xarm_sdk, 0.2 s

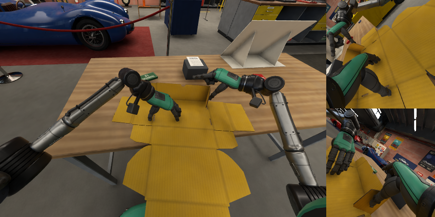R 560 -254 874, 41 47 -78, 52 59 62, 73, tips 14 -14 122, 15 105 124, 6 43 74, -10 40 66, -21 40 59. L 471 -71 796, 2 -2 -100, 11 99 -2, 96, tips 15 9 123, 21 -105 124, 4 -106 125, -13 -107 122, -28 -104 102. Base. Head -9 35. Camera 187 -13 1193, 64 -12 -75, -15 -99 4
right.set_servo_cartesian([559.5, -253.9, 874.5, 141.7, -0.3, 138.5])
right.set_gripper_position(649)
right.move_thumb(14.0, -14.1, 122.1)
right.move_index(14.8, 105.2, 123.8)
right.move_middle(6.4, 43.1, 73.8)
right.move_ring(-9.7, 40.2, 66.2)
right.move_little(-21.5, 39.5, 59.4)
left.set_servo_cartesian([471.4, -70.9, 795.6, -178.7, 1.1, 174.0])
left.set_gripper_position(850)
left.move_thumb(14.8, 8.7, 123.2)
left.move_index(21.1, -105.4, 123.9)
left.move_middle(4.3, -105.7, 125.4)
left.move_ring(-12.5, -106.9, 121.6)
left.move_little(-28.1, -104.4, 102.2)
base.move(0.0, 0.0, 0.0)
head.move(-8.6, 35.5)

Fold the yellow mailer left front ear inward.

right.set_servo_cartesian([585.7, -223.6, 869.1, 141.7, -0.6, 138.5])
right.set_gripper_position(628)
right.move_thumb(15.4, -11.9, 123.0)
right.move_index(15.1, 104.8, 124.1)
right.move_middle(6.3, 43.6, 74.3)
right.move_ring(-9.7, 40.6, 66.1)
right.move_little(-21.3, 39.8, 58.7)
left.set_servo_cartesian([470.5, -66.3, 778.5, -181.3, -0.1, 173.9])
left.set_gripper_position(744)
left.move_thumb(16.4, 8.0, 123.2)
left.move_index(21.1, -105.5, 123.9)
left.move_middle(5.4, -94.3, 128.3)
base.move(0.1, 0.0, 0.0)
